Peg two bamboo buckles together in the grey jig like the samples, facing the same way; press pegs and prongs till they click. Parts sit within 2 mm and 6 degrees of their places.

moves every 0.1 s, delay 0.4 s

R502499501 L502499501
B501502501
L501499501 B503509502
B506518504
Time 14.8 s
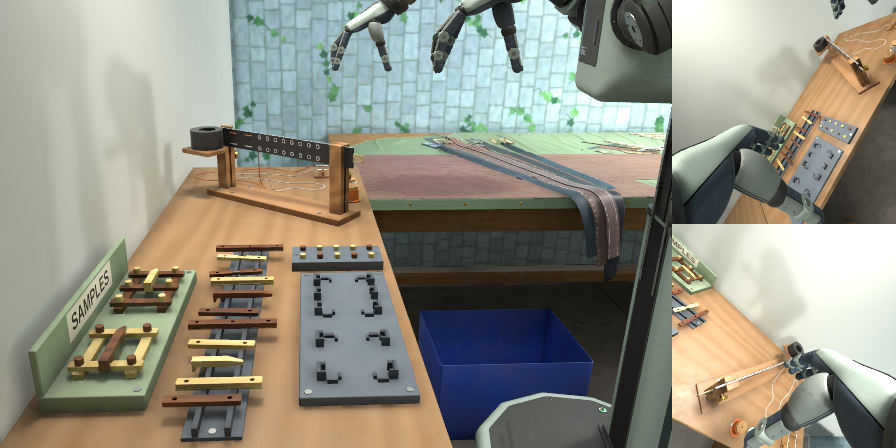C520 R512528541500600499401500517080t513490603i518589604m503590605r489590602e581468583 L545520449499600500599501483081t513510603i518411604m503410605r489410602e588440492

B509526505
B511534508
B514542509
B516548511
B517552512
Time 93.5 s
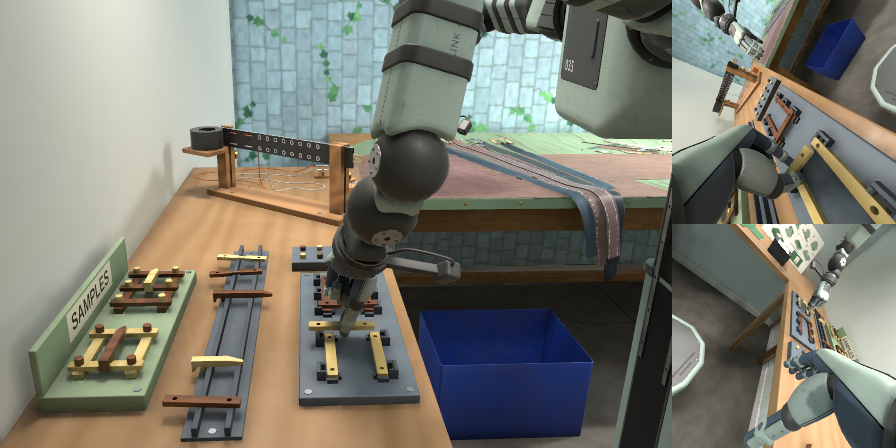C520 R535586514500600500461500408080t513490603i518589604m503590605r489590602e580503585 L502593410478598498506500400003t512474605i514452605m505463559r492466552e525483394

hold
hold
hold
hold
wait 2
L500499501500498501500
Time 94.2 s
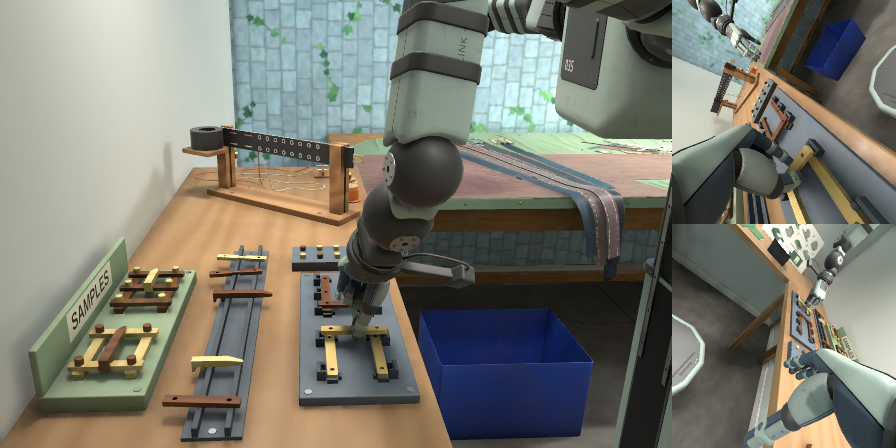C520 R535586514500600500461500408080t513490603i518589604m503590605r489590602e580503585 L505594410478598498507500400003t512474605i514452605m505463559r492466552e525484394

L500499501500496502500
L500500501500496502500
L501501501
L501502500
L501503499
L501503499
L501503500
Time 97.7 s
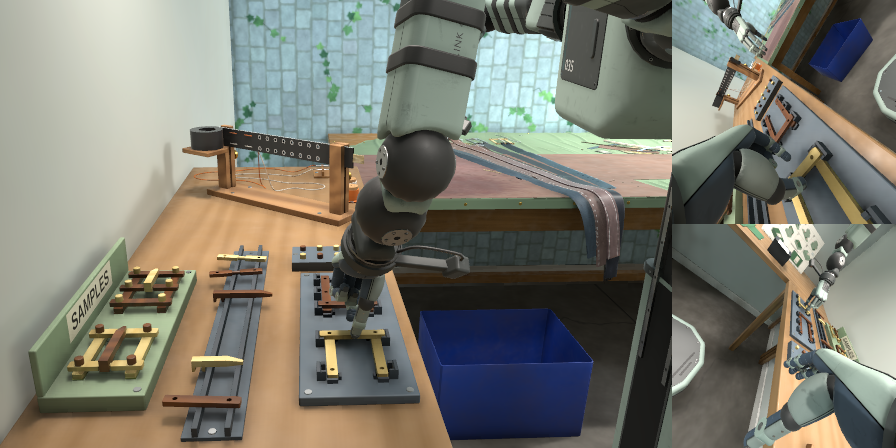C520 R535586514500600500461500408080t513490603i518589604m503590605r489590602e580503585 L504593412482598498512500401015t513480605i513442606m505463562r491466555e526483395

L466499540500499501500
L466500539500498501500
L466500539500498502500
L467500538
L468500537500499501500
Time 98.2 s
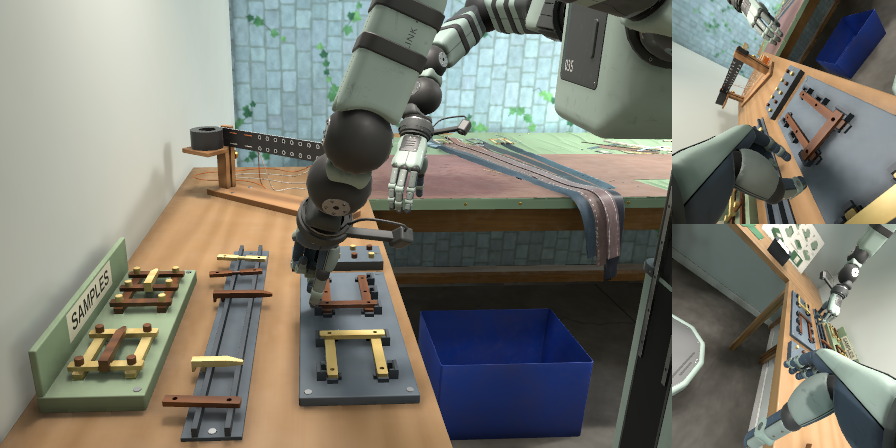C520 R535586514500600500461500408080t513490603i518589604m503590605r489590602e580503585 L489591429482598497513500401015t513480605i513442606m505463562r491466555e524483405

L473502532500499501500
L479504525
L486504516
L492503508500499501500
hold
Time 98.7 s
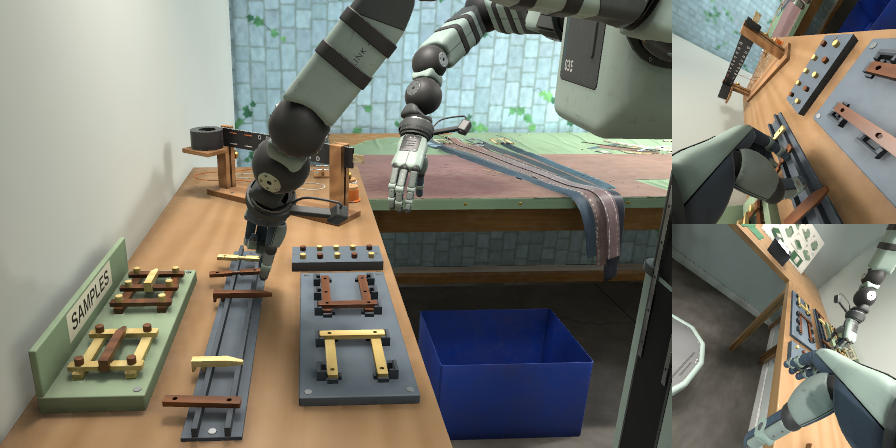C520 R535586515500600500461500408080t513490603i518589604m503590605r489590602e580503585 L471591450480598496515499401015t513480605i513442606m505463562r491466555e523491415

L501500500
hold
hold
hold
hold
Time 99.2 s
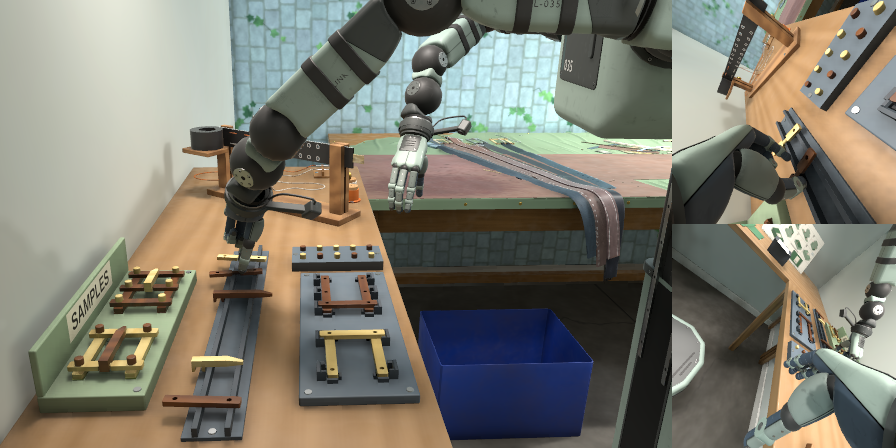C520 R535586514500600500461500408080t513490603i518589604m503590605r489590602e580503585 L463593458479598496516499401015t513480605i513442606m505463562r491466555e522499419

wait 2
L501502499501500500500t500496500i500504500
L501506498502500501500t500495500i500506500
L501509498t500495500i500506500
L501507498t500495500i501506500
L501505499t500495500i501506500
Lt500495500i501506500
Lt499499500i500505500
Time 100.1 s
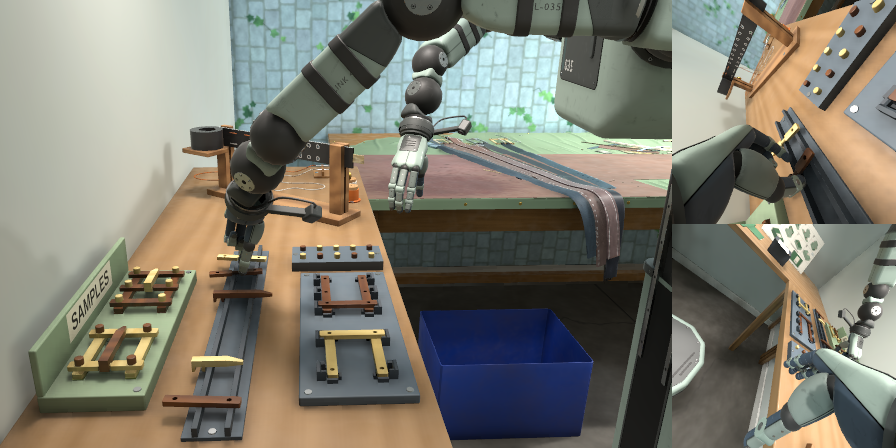C520 R535586515500600500461500408080t513490603i518589604m503590605r489590602e580503585 L463595458479598497516501401011t513477605i513445606m505463562r491466555e522501418

Lt500496499i500505498m500500499r500500499
Lm500500498r500500498
L501499499t500493498i501507498m500500497
L501496499r500500498
L501492499
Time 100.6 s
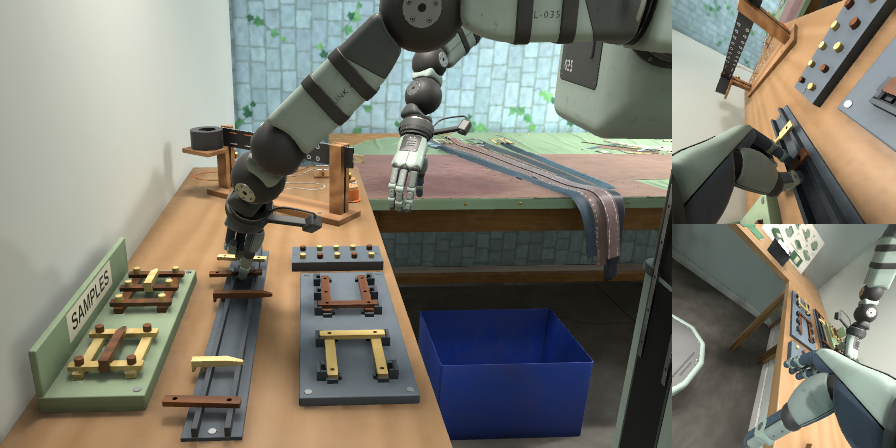C520 R535586514500600500461500408080t513490603i518589604m503590605r489590602e580503585 L463597458478598498516501401003t513473605i513451607m505463562r491466555e522503418

L503488499
L507487497500501500500
L515489494
L527492489500502500500m500500499r500500499
L537495485500502500500
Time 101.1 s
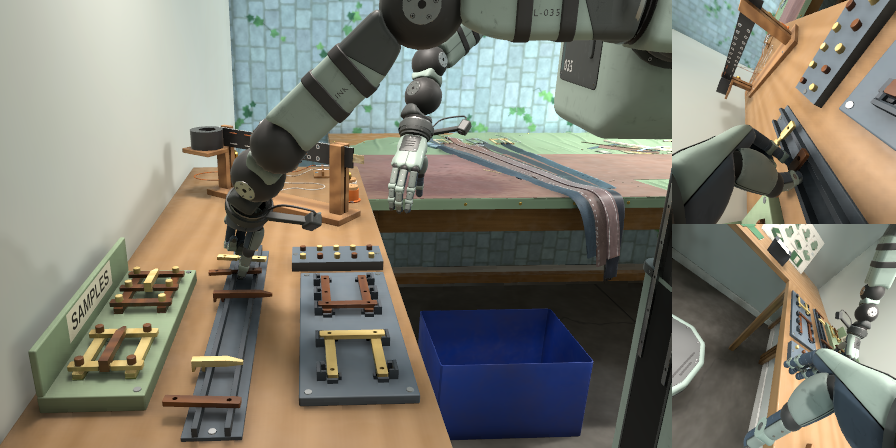C520 R535586514500600500461500408080t513490603i518589604m503590605r489590602e580503585 L463596458478598498516501401002t512472605i513452606m505463559r492466553e522502418

L542498483500503500500
L544500482499503500500
L545500482499503499500
L544500482500503499500
L542502482500503500500
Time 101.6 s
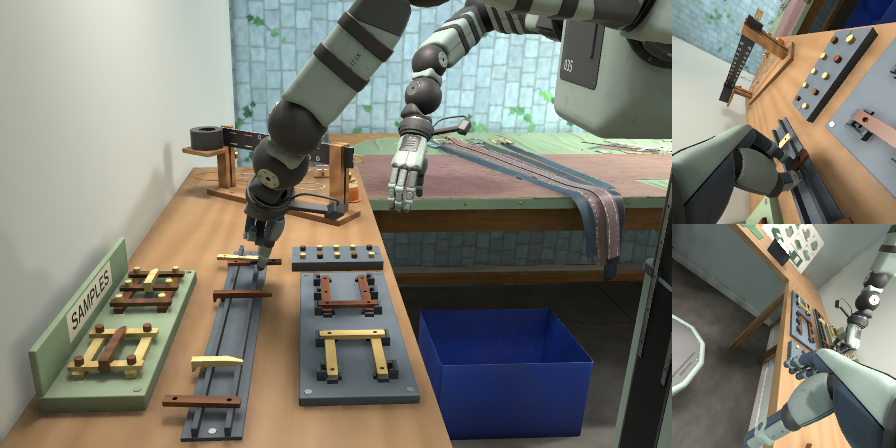C520 R535586514500600500461500408080t513490603i518589604m503590605r489590602e580503585 L473591454478598498514501401002t512472605i513452606m505463559r492466552e524490418

L536504484
L529505488500502499500
L520505492
L512505495
hold
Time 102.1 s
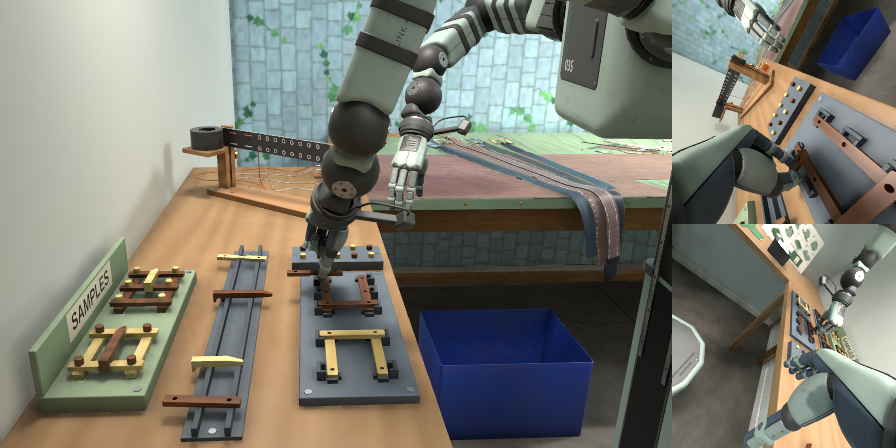C520 R535586514500600500461500408080t513490603i518589604m503590605r489590602e580503585 L496592445478598499509501400002t512472605i513452606m505463558r492466552e525482417

L502501499
hold
hold
hold
hold
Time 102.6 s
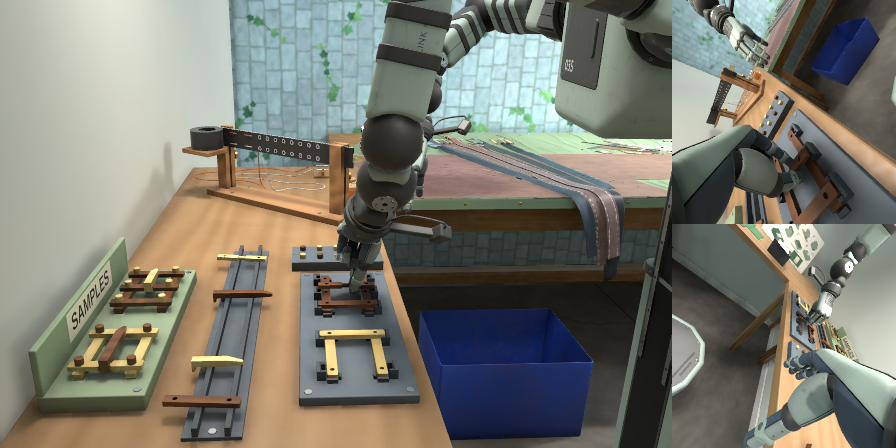C520 R535586514500600500461500408080t513490603i518589604m503590605r489590602e580503585 L505594441479598499507500400002t512472605i513452606m505463558r492466552e525482415

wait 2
L501499499500499501500
L501499500499496502500
L500499501499495502500
L500500501500495502500
L501501500
L501502499
L501502499500499500500
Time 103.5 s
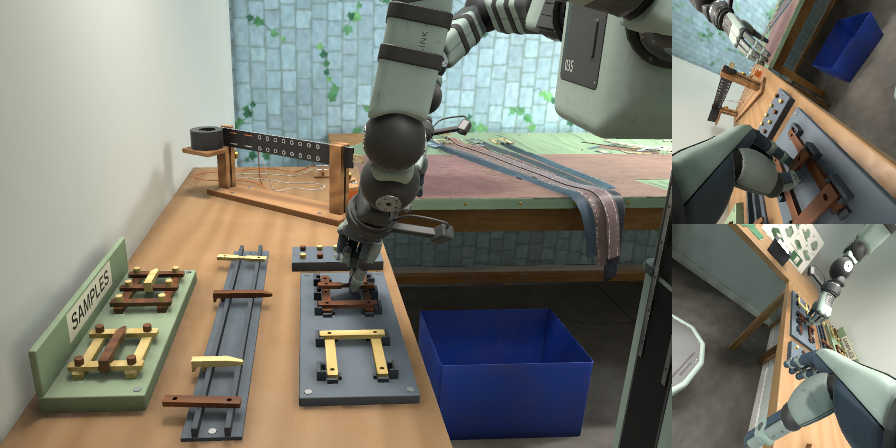C520 R535586514500600500461500408080t513490603i518589604m503590605r489590602e580503585 L505594441477597497511500401002t512472605i513452606m505463558r492466552e525482416

L501503499
L501503499
L501502499
hold
hold
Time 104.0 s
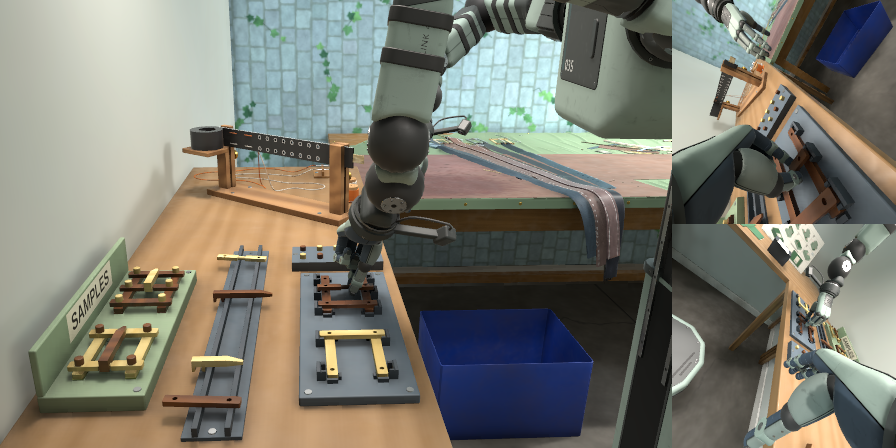C520 R535586514500600500461500408080t513490603i518589604m503590605r489590602e580503585 L504595442476597497515500401002t512472605i513452606m505463558r492466552e525483416

L501500499500501499500
L501500499500502497500
L500500499501502497500
hold
L501500499500500499500
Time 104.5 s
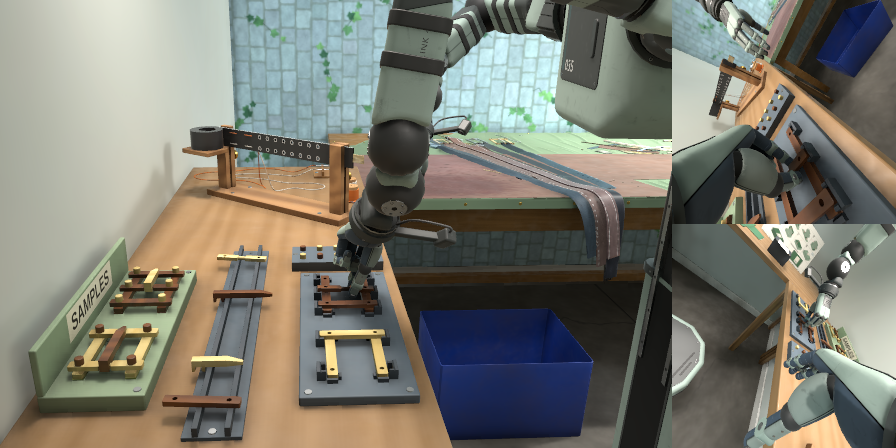C520 R535586514500600500461500408080t513490603i518589604m503590605r489590602e580503585 L504596442476597497515500401002t512472605i513452606m505463558r492466552e525483416

hold
hold
L501501499
hold
hold
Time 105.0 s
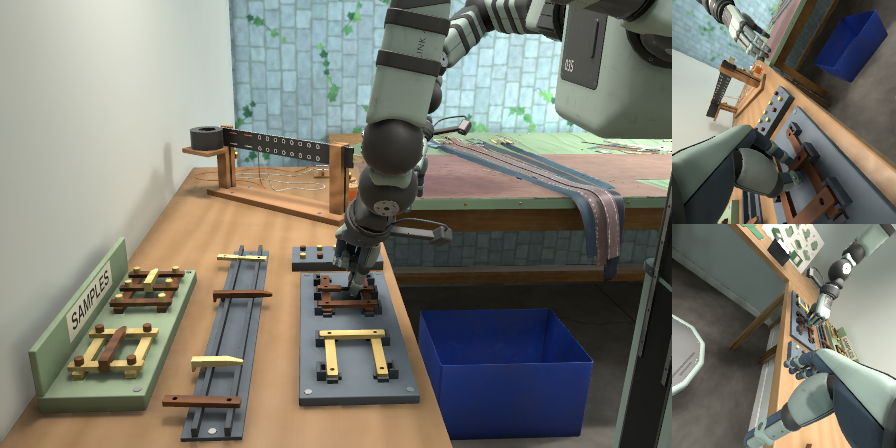C520 R535586514500600500461500408080t513490603i518589604m503590605r489590602e580503585 L504596442480598497513500401002t512472605i513452606m505463558r492466552e525484416

hold
L501500499500500499500
L500500500501501497500
L500500500501502496500
hold
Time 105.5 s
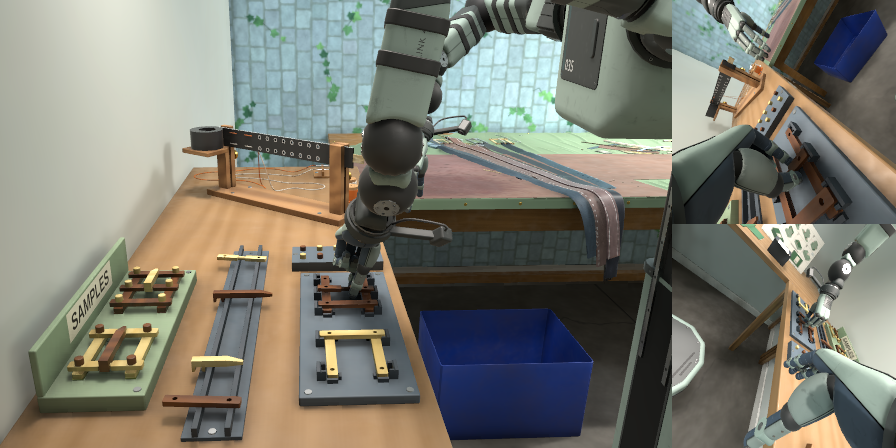C520 R535586514500600500461500408080t513490603i518589604m503590605r489590602e580503585 L504596442480598497513500401002t512472605i513452606m505463558r492466552e525484416

hold
L501500499
hold
hold
Lt501495499i501505498
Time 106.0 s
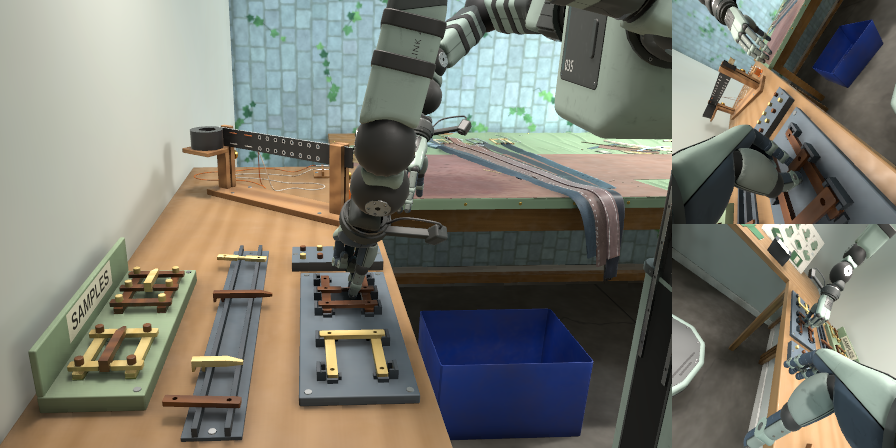C520 R535586514500600500461500408080t513490603i518589604m503590605r489590602e580503585 L504596442484599498511500401002t512472605i513452606m505463558r492466552e525484415

L500500499500500499500t500498500i500502500
L500500499500500498500t500501500i500499500
hold
Li500500499
Lt500501500i500498500
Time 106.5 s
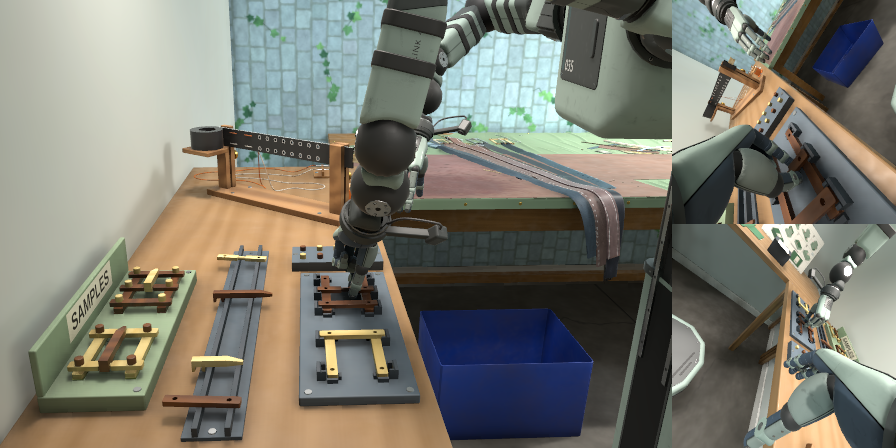C520 R535586514500600500461500408080t513490603i518589604m503590605r489590602e580503585 L504596442484599498511500401002t512473605i513452606m505463558r492466552e525484415

Lt500503500i499495499
L501499499t500507500i498486499m500500501r500500501
L501498499t501508499i500487497m500500503r500500502
L501494499t501505500i500492499r500500503
L501490500t501501500i500499500
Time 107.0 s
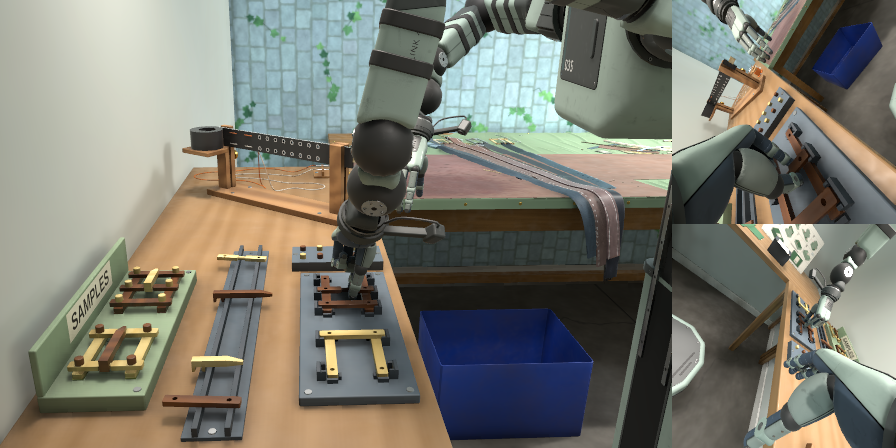C520 R535586515500600500461500408080t513490603i518589604m503590605r489590602e580503585 L504597442486599498511500401005t512475605i513452607m505463558r492466552e525484415

L498488502t501498500m500500502r500500502
L493489505500501500500t500498500
L482492513500503501500
L471495520500505502500
L463497526500506502500
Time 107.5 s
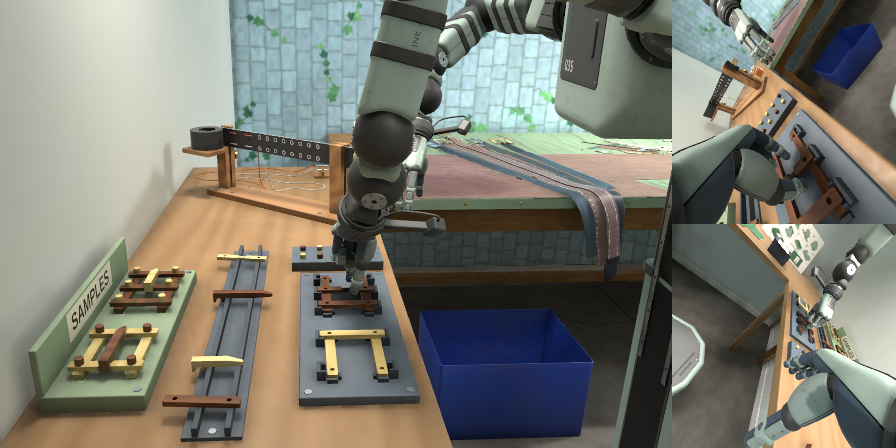C520 R535586514500600500461500408080t513490603i518589604m503590605r489590602e580503585 L504594442486599498511500401017t512482605i513440605m505464561r492466555e525482416

L460499529500507502500
L459499530501507503500
L459499529501506503500
L460500528500506503500
L462502526500506503500
